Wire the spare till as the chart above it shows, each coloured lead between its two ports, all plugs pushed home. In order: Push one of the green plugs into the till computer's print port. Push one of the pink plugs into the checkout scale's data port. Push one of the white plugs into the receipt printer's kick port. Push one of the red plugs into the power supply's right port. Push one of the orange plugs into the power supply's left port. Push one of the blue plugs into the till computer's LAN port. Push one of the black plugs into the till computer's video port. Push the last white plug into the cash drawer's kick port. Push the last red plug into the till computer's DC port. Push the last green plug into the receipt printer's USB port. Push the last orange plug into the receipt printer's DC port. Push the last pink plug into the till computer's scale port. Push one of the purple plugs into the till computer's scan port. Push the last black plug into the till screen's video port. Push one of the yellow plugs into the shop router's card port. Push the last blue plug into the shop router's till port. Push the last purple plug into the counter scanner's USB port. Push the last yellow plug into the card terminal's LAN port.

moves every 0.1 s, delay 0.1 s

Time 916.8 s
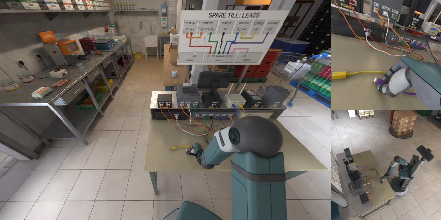C542 R545688346462589523552500585005t516531624i516558625m506544568e553556288 E532542

R503503498508511511500t501509498i501491497m500500497
R503504498509510511500t501511497i502490496m500500497
R503504499510510511500t501512497i502488496m500501498
R503504499511509512500i502489496m500501498
R503505499512509512500
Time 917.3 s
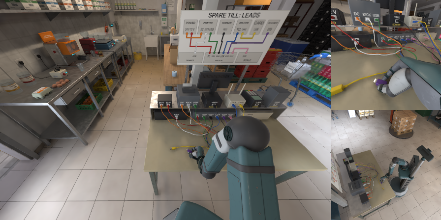C542 R546688346452575545568500574005t516531624i516558625m506544564e554562294 E532542

R503505499512508512500t500511497
R503505499512507512500
R503504499513507512500
R503504500514506512500
R502504500511504510500
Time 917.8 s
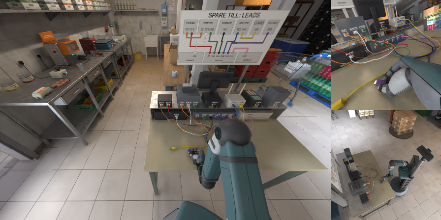C542 R547688346446552566578501563005t517531624i516558625m506545562e555576304 E532542

R501502499506502505500
hold
hold
R500501501t500510497i501491497
Ri501490497
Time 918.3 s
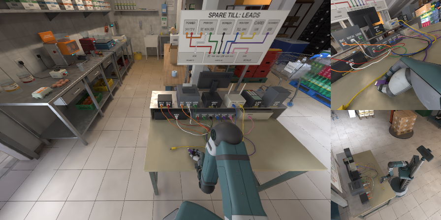C542 R548689346444540573580501560005t516531624i516558625m506545562e555584307 E532542

Rt501513496i502488496
Rt501516495i502485494
Rt501519494i503482493
Rt501522492i503480491
Rt502524491i504478490
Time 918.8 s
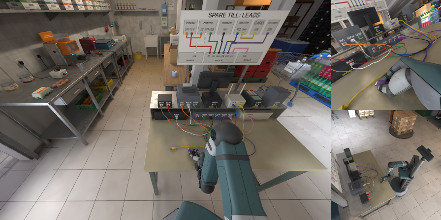C542 R548689346444540573580501560005t516531624i516558625m506545562e555584307 E532542

Rt502527489i505475488
Rm499498503
hold
Rm499498503
Rm500497503
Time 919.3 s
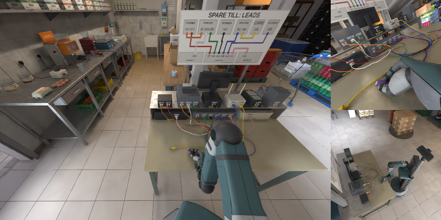C542 R548689346444540573580501560003t516532624i516557625m506543564e555584307 E532542

hold
Rm500497503
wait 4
R501494500
R501486500
R500478500
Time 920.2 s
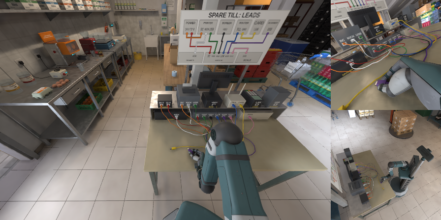C542 R548688346444540573580501560001t516532624i516557625m506539569e555583307 E532542

R501473500500500500500
R509468504500502499500
R519466508499504498500
R532470509499507497500
R542477508499509496500
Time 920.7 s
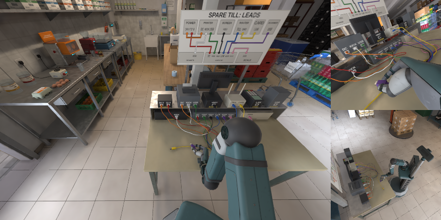C542 R552673348447541574582500558001t516532624i516557625m506539569e557566297 E532542

R547484504498510495500
R550487499498510495500
R551488495498511495500
R552489494498511496500
R552489493498511496500
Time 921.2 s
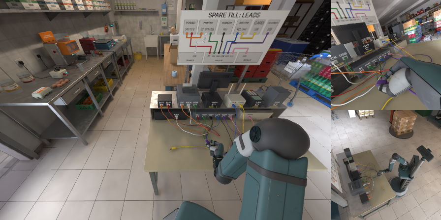C542 R576664349464547581590495543001t516532624i516557625m506539569e568556285 E532542

R552489493497510496500
R553489495497510496500
R553489498497510497500
R553489500498510498500
R553489500498509498500
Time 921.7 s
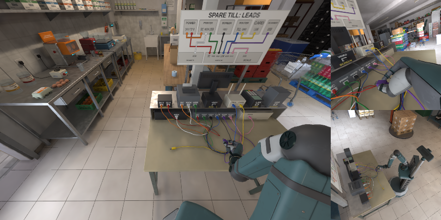C542 R604659347482553583596491526001t516532624i516557625m506539569e576551275 E532542

R553489500498509498500
R553489499498509499500
R553490499498508499500
R553489499498508499500
R553490499499508500500
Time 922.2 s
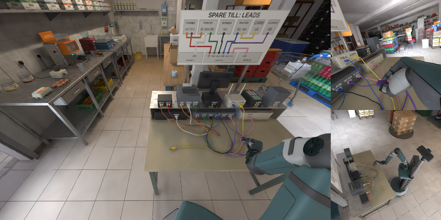C542 R631653348496556583599490512001t516532624i516557625m506539569e583550269 E532542

R553490499499508500500
R554489499499507500500
R553489499499507501500
R553489499500507501500
R553490499500507501500
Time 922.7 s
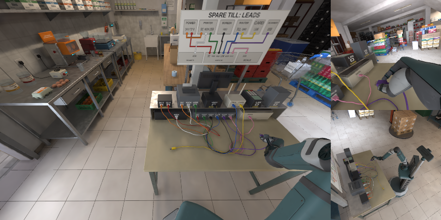C542 R659648348507557582600491499001t516532624i516557625m506539569e590552267 E532542

R553490499500507501500
R552489499500506502500
R547491499500506502500
R542492498501505501500
R533493499501504500500
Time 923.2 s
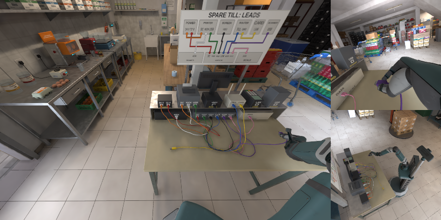C542 R686643348514558580599494487001t516532624i516557625m506539569e599558267 E532542

R525495498500503500500
R514497498
R506499499500501500500
R501500499
hold
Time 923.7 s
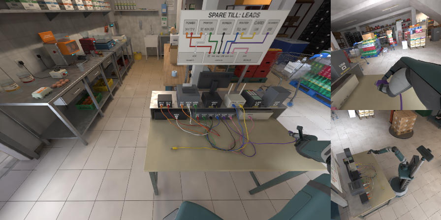C542 R697640348517557580598495483001t516532624i516557625m506539569e603561267 E532542

hold
hold
B506500501
B519500501
B535500500
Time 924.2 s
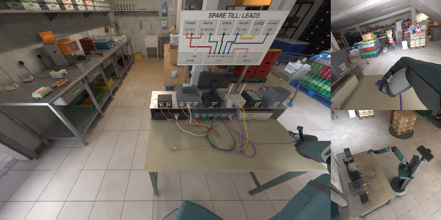C542 R697640348517557580598494483001t516532624i516557625m506539569e603561267 E532542

B547500500
B555500500
B557500500
B555500500
B548500500
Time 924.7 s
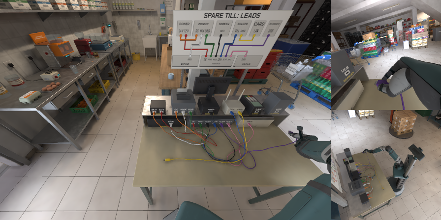C542 R697641348517557580598495483001t516532624i516557625m506539569e601561264 E532542

B536500500
B521500500
hold
hold
hold
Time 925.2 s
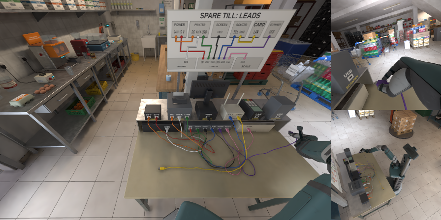C542 R697641348517557580598495483001t516532624i516557625m506539569e603561267 E532542

hold
hold
hold
hold
hold
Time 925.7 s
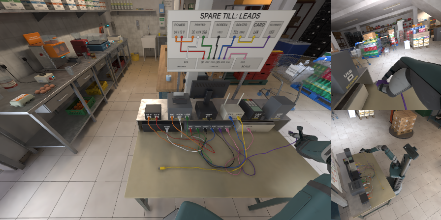C542 R697640348517557580598495483001t516532624i516557625m506539569e603561267 E532542

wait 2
R510500508
R520500518500500500500
R524502529500499500500
R522503535501498501500
R514504535501498501500
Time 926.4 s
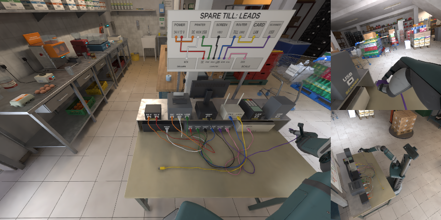C542 R704641355516557580599495484001t516532624i516557625m506539569e607568271 E532542

R507505531501498500500
R502504524501498500500
R501503519501498500500
R500502515
R500502511500499500500
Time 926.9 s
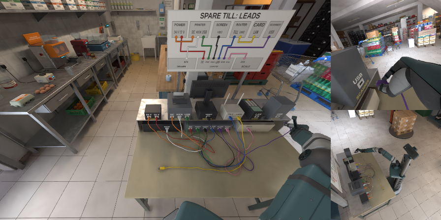C542 R708643370512557582599496487001t516532624i516557625m506539569e611580278 E532542

R500501506
hold
hold
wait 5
R500500501
R500500509502499499500
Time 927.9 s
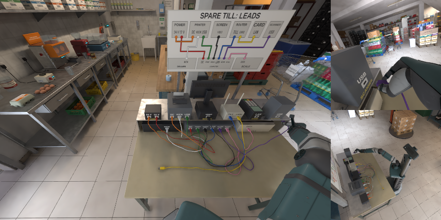C542 R708643373512556582599496488001t516532624i516557625m506539569e611582279 E532542

R500501517503499498500
R500501519502499499500
R500500516501499500500
R500499511
R501500507
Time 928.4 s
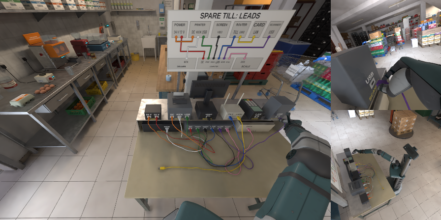C542 R708644381510554584599496490001t516532624i516557625m506539569e612588283 E532542

R501499505500500500500
R500500504
R499500504
R499501504500500500500
hold
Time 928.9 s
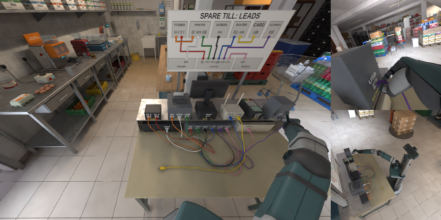C542 R708644383510554584600496491001t516532624i516557625m506539569e612591284 E532542

hold
hold
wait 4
R498500507500499500500
R496501511
R495502513500498500500
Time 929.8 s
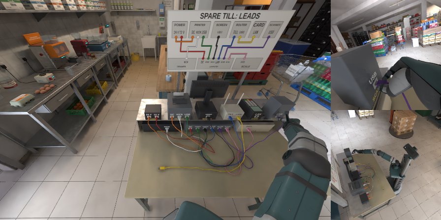C542 R708644384510554584600496491001t515532624i516558625m506539569e612592285 E532542

R495503515
R494504515
R494505514500498500500
R495502510
R497502511
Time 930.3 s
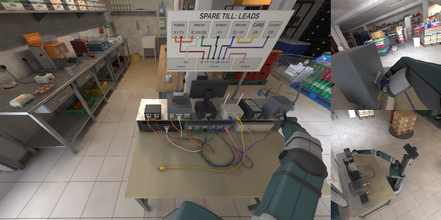C542 R707644388508554584600496493000t513536623i515561626m506539569e612595287 E532542

hold
R496503510
hold
hold
R498502506
R500501502500500500500
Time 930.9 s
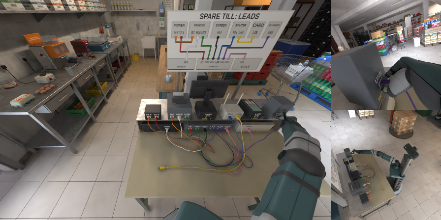C542 R707643388508554584600496493000t512536622i515561626m506539569e612595287 E532542

R501501500
R501501499500500500500
R500501499
R501500499500500500500
R501500499
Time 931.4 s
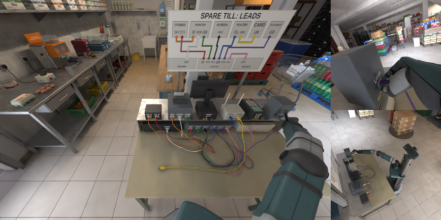C542 R708643386509554584600496492000t513535623i516561626m506539569e612594285 E532542

hold
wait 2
Rt502512496i502486495m500499501
R500500499t500501500i500501500m500500501
Rt500498500i500502500m500501500
R500500500t500496500i500504500m500501499
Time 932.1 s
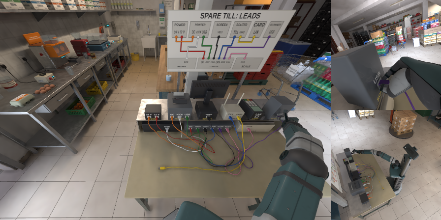C542 R708643386509554584600496492002t513533623i516561626m506539570e612594285 E532542

Rt500491500i499509499m500501501
Rt501490500m500502503
Rt501494501
Rt501498501i500502500m500502503
R500499498m500502503
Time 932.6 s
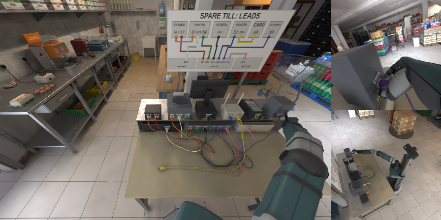C542 R708643386509554584600496492018t514523624i515571625m506541572e612594285 E532542

R499497494i500499500m501501501
R499495491500501500500m500501501
R499494488t501500500m500501501
R499493486499501500500
R499491483499501499500
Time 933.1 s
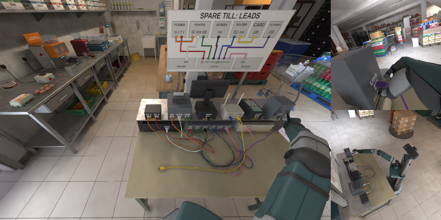C542 R707641382510554584599496491018t515524624i515570625m506543574e612589283 E532542

R499490482
R499491484500501500500
R500494489499501500500
R500497495
hold
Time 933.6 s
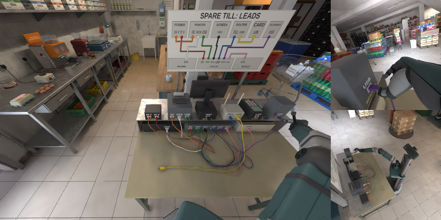C542 R707637374512555583599495489018t515524624i515570625m506543574e610580279 E532542

hold
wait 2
R500499487500502500500t500503500i500499500
R499497473500503500500t501509499i501493499m500500498
R497495461500504500500t500503500i500498500m500501500
R493496457498503500500t501509498i501491498m500500498
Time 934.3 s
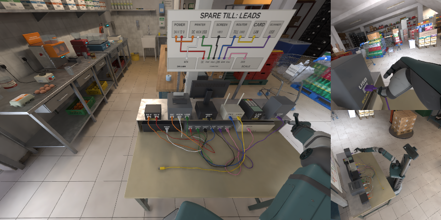C542 R707637369514555582599495487015t515526624i515569625m506543574e609575276 E532542

R483499459492500499500t499496501i499502501m500500501
R473502463487496498500m500500501
R465504472485494498500t499494501
R463505480484492498500t500497500
R463506486484490498500
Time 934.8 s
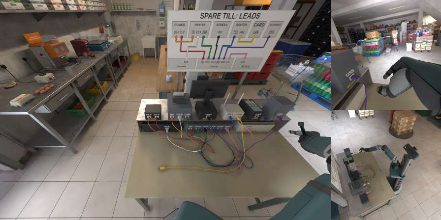C542 R696637348514566574599490490015t515526625i515568626m506543574e601559266 E532542

R462507489484489499500
R462507490484489499500
R462507490485488499500
R463507490486488499500
R463507491486488499500
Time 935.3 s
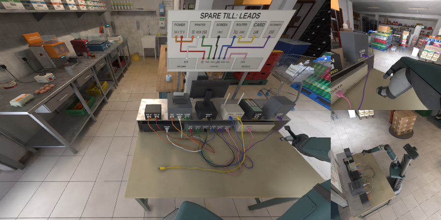C542 R676641340504584555598487512016t515525624i515569626m506543574e591550261 E532542

R462507491486487499500
R462507490486487499500
R461507491487487500500
R461508492488486500500
R458510492488486499500
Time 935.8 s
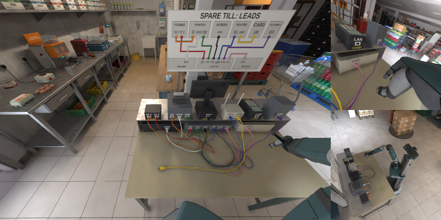C542 R656646334496594533593491537016t515525624i515569626m506543574e582544257 E532542

R454511493489485499500
R452512496491486500500
R450514499493486500500
R450516502495487500500
R450516505497488500500
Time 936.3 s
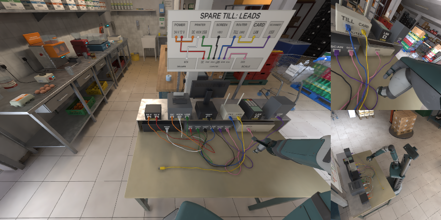C542 R632652330492599514579498561016t515525624i515569626m506543574e574540254 E532542

R450516507499489500500
R451516508500490501500
R456515508500491501500
R462513507500492501500
R469510505500494501500
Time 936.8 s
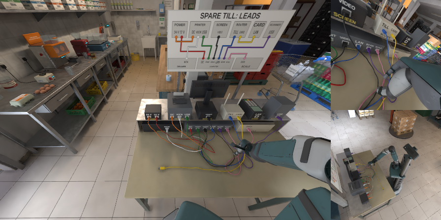C542 R608660332490599509566499575016t515525624i515569626m506543574e569540257 E532542

R476508504500495501500
R486504503
hold
hold
hold
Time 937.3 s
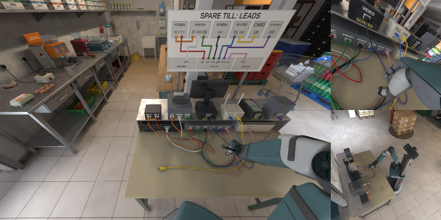C542 R598664334489599508560500580016t515525624i515569626m506543574e567540259 E532542

B499500501
B493500507
B482500518
B469499532
R498499498 B456498545
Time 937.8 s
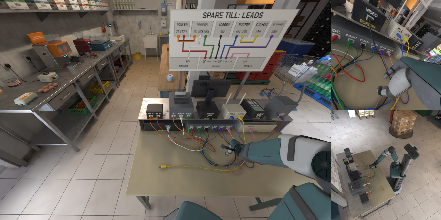C542 R597664333489599508560500580016t515525624i515569626m506543574e566540258 E532542

R498499499 B447497553
B440497559
B437496562
B436496564
B438497561
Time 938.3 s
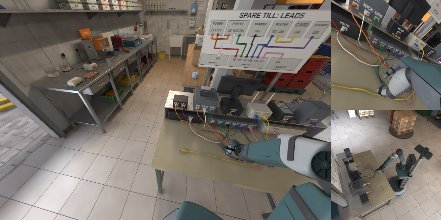C542 R598664334489599508560500580016t515525624i515569626m506543574e567540259 E532542

B444497555
B452498548
B462498537
R501501501500500500500 B474499525
B488499512
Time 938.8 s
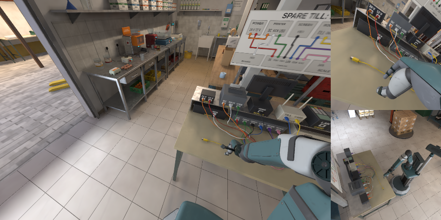C542 R598664334489599509560500580016t515525624i515569626m506543574e567540259 E532542

R502501501 B504500507
B521500515
R501501502 B536501529
B547501541
R500501502 B554502546
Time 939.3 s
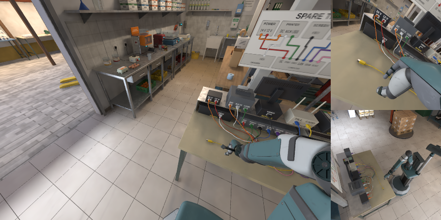C542 R598664334489599509560499580016t515525624i515569626m506543574e567540259 E532542

B555502546
B550502541
B538501531
B523501519
hold
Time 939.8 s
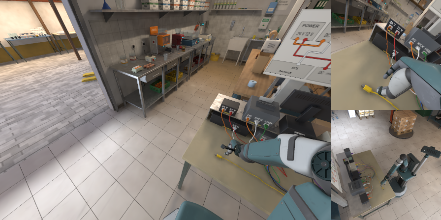C542 R598664334489599508560500580016t515525624i515569626m506543574e566540258 E532542

hold
R500499498
hold
hold
hold
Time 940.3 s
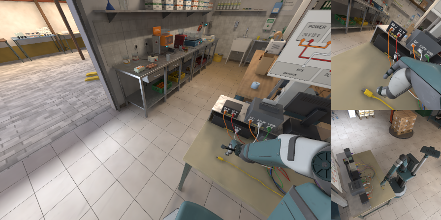C542 R598664334489599509560500580016t515525624i515569626m506543574e567540259 E532542

hold
E488500
E464500
E431500
E398500
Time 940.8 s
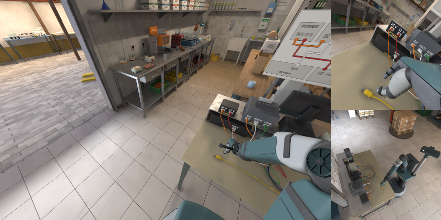C542 R593664338489599508556500583016t515525624i515569626m506543574e565540262 E530542

E372500
E357500
E353500
E362500
E382500
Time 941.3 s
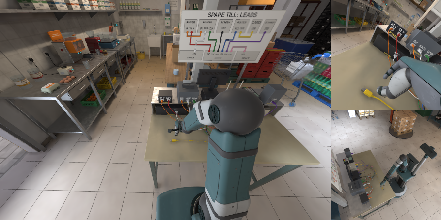C542 R508664372486599500495500600016t515525624i515569626m506543574e532540294 E493542

E413500
E449500
hold
hold
hold
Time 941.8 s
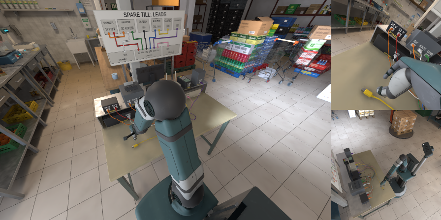C542 R444664361488599494452500588016t515525624i515569626m506543574e499540302 E467542

hold
hold
hold
R498510501495499495500t500502500i500497500
R496521501490498490500t500509498i501490498m500500499
R495526502488497488500t500505500i500495500m500500501
